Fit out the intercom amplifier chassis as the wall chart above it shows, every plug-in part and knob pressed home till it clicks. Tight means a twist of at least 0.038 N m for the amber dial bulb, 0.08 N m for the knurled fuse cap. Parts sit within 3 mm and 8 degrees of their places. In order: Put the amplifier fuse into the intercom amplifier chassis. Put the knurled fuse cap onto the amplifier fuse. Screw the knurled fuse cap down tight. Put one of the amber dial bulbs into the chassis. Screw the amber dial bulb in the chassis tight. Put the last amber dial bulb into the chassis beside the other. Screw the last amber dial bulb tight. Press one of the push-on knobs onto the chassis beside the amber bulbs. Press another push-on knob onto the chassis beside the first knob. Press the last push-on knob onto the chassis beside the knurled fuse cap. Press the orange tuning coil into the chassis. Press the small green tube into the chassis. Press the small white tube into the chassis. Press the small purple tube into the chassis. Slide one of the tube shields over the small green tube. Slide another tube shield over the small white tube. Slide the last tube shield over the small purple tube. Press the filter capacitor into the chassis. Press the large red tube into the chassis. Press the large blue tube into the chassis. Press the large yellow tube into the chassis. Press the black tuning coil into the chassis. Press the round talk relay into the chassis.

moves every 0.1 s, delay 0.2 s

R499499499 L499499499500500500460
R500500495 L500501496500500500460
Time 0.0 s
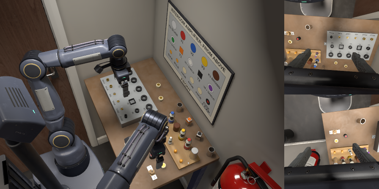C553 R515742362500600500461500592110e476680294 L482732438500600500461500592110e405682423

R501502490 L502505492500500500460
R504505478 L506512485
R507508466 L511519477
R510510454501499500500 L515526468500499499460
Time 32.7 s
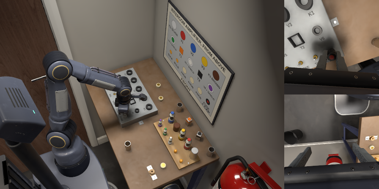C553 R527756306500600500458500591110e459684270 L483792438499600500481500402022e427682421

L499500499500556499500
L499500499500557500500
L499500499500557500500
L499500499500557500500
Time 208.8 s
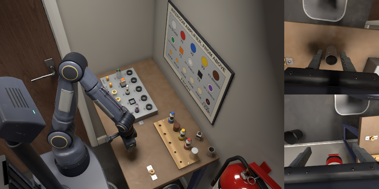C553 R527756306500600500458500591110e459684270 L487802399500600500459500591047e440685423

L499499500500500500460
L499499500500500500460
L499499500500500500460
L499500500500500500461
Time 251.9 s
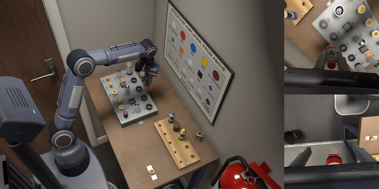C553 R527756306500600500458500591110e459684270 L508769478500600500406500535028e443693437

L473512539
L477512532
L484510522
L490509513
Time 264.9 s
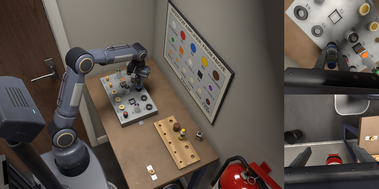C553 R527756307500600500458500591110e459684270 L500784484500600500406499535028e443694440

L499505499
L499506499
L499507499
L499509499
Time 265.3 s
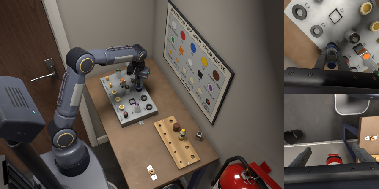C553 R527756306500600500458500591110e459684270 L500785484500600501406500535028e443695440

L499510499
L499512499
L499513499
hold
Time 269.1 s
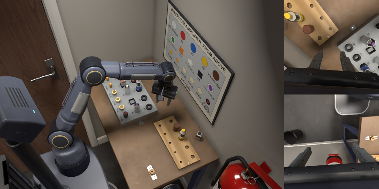C553 R527756306500600500458500591110e459684270 L534773438499600501406499535045e460694424

L532507456
L530507458
L525508465
L520508472
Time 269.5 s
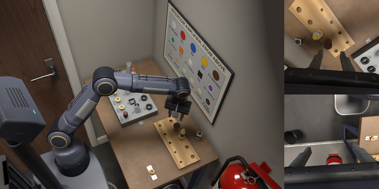C553 R527756306500600500458500591110e459684270 L548776420499600501406499535045e472701415

L512507483
L505507491
L501504498
L499501500
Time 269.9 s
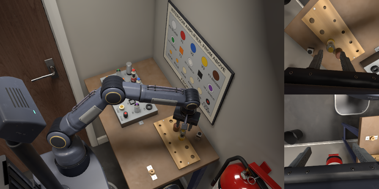C553 R527756306500600500458500591110e459684270 L554779411499600501406499535045e477705411

hold
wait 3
L498499501
hold
hold
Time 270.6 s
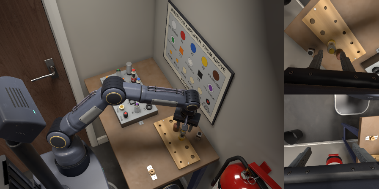C553 R527756306500600500458500591110e459684270 L554780411500600501406499535045e477705411

L499500501
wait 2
L499504500
L499510501
L499519501
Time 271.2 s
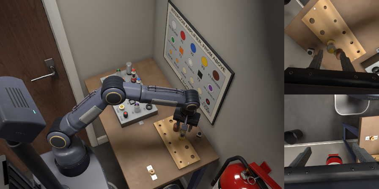C553 R527756306500600500458500591110e459684270 L554780411500600501406499535045e477705411

L499526501
L499529500
L499525500
L499518501
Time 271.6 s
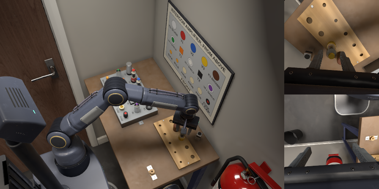C553 R527756306500600500458500591110e459684270 L554791412499600501406499535045e480708411

L499511501
L498505500
hold
L499499500
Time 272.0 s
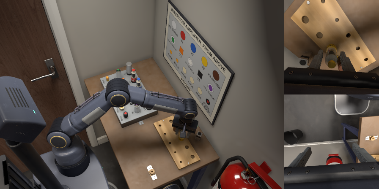C553 R527756306500600500458500591110e459684270 L554796412499600501406499535045e481709411

L500499500499500499460
L499499500499500500460
L499499501500500500460
L499499500
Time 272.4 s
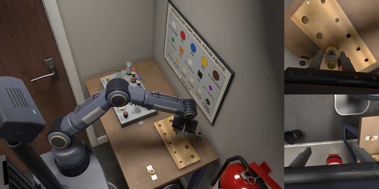C553 R527756306500600500458500591110e459684270 L554796412500600500406500535045e481709412

L499499500500500500460
L499499500500500500472
L499498500
L498493500
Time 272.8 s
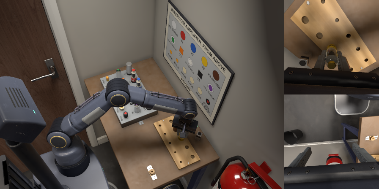C553 R527756306500600500458500591110e459684270 L554796412500600500406500535028e481709412

L498485501
L498472501
L498461502
L496451504
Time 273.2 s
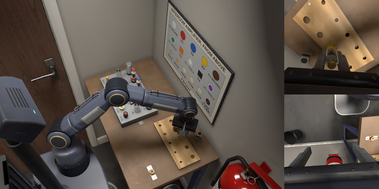C553 R527756306500600500458500591110e459684270 L554791412500600500406500535028e479707411

L492450508
L487456514
L482465520
L475481529e478486518
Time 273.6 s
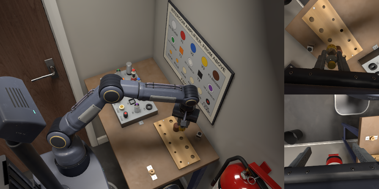C553 R527756306500600500458500591110e459684270 L552771415500600500406500535028e474701412

L469494536
L465502541
L462504544
L461504545
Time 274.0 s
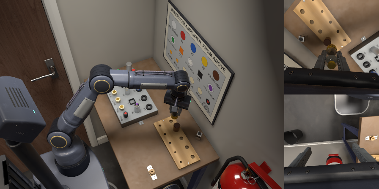C553 R527756306500600500458500591110e459684270 L540766429500600500406500535028e463695420

L462505545
L463506544
L463507544
L463508543
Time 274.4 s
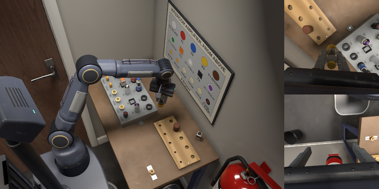C553 R527756306500600500458500591110e459684270 L525769448500600500406500535028e451691427

L465509539
L470512534
L478513526
L487512515
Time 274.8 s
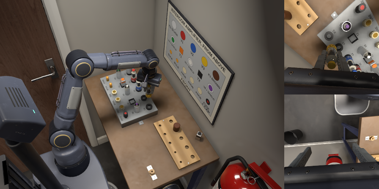C553 R527756306500600500458500591110e459684270 L510773465500600500406500535028e443690433

L493510506
hold
L499501500
hold
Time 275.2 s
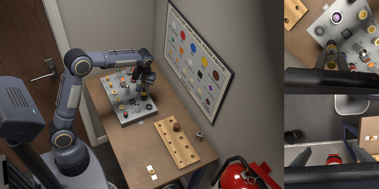C553 R527756306500600500458500591110e459684270 L507778469500600500406500535028e442691434

hold
hold
hold
L500499498
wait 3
L499505500
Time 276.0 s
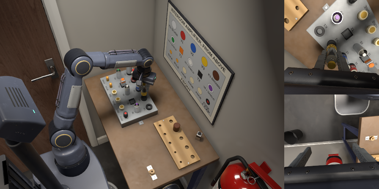C553 R527756306500600500458500591110e459684270 L507778468500600500406500535028e443691434

L499511500
L499514499
L499513499
L499510500
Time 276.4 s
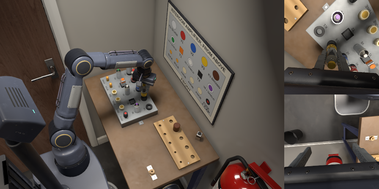C553 R527756306500600500458500591110e459684270 L507781468500600500406500535028e444692435

L499507500
L499505500
L499505499
L499506499
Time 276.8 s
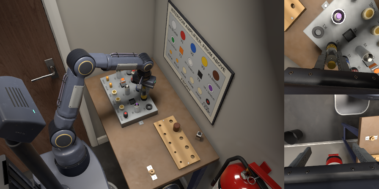C553 R527756306500600500458500591110e459684270 L507785468500600501406500535028e445692435

L499507499
L499509499
L499510499
L499511499
